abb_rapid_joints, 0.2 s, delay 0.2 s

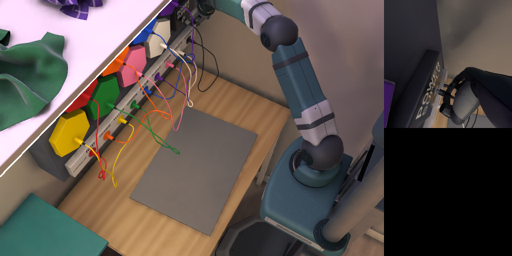R joints 30 47 66 43 84, 700 -333 435, 54 38 -75, -12 -85 -51, 1, tips 17 35 106, 19 56 107, 7 45 63. Torso joints 836. Base. Camera 95 682 1493, 27 -48 -83, -86 -51 1
MoveAbsJ [30.3,46.7,65.9,42.9,83.9], vmax, fine, tool0;
g_MoveTo 0.6;
Set_thumb [17.2,34.8,106.0];
Set_index [19.0,55.9,107.3];
Set_middle [6.5,45.1,62.7];
Set_torso [836.1];
Set_base [0.0,0.0,0.0];

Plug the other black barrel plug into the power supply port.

MoveAbsJ [30.4,47.1,64.2,44.0,83.8], vmax, fine, tool0;
g_MoveTo 0.0;
Set_thumb [20.7,53.6,94.9];
Set_index [22.8,38.8,96.3];
Set_middle [6.5,45.0,62.8];
Set_base [0.1,0.0,0.0];
